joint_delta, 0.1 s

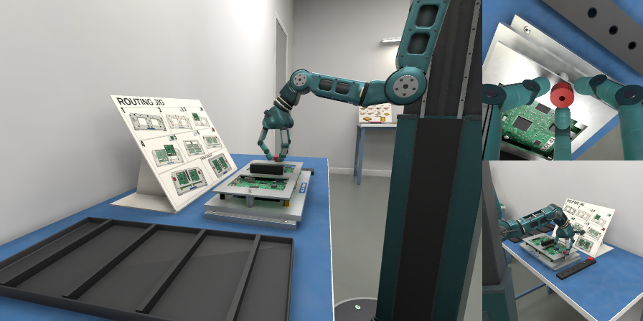R joints 61 2 102 7 -64 168, 272 -325 75, 0 0 -100, -64 77 0, 31, tips 0 -24 152, 20 12 152, -21 12 151. Torso joints 833. Base. Camera 839 264 232, -57 -80 -21, -81 58 -2

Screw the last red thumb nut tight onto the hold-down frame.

R500500500500500501507t500497501i503501500m497502501 B500500500
